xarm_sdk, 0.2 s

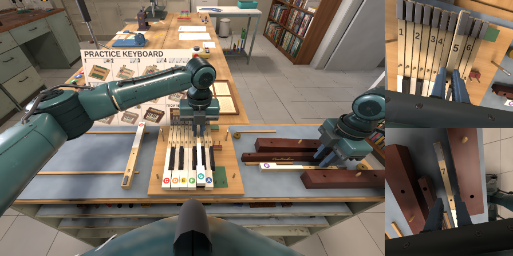R 396 -392 70, 0 0 -100, -100 0 0, 21. L 486 -19 96, 1 0 -100, 1 -100 1, 11. Base. Head 0 45. Camera 111 0 487, 71 0 -70, 0 -100 0
right.set_servo_cartesian([396.5, -392.2, 70.2, 179.9, 0.0, -89.8])
right.set_gripper_position(164)
left.set_servo_cartesian([485.7, -19.2, 95.9, 179.7, -0.8, 0.6])
left.set_gripper_position(87)
base.move(0.0, 0.0, 0.0)
head.move(0.1, 44.7)

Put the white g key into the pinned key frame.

left.set_servo_cartesian([485.8, -19.1, 82.2, 179.7, 0.0, 0.6])
left.set_gripper_position(2)
base.move(-0.1, -0.1, 0.0)
